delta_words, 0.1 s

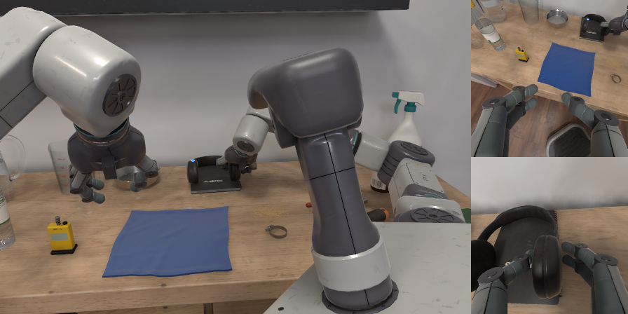R -10 430 1026, -18 67 72, 98 9 17, 38, tips 0 -28 145, 12 26 146, -12 28 146. L -186 236 493, -19 79 59, 95 0 30, 36, tips 0 27 146, 12 -26 147, -12 -26 147. Camera 1363, -1 36 93, 100 2 0

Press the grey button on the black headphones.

R up 5 near 1 open 9t500494500i500507500m500505500 L right 0 close 1t500500500i500500500m500500500
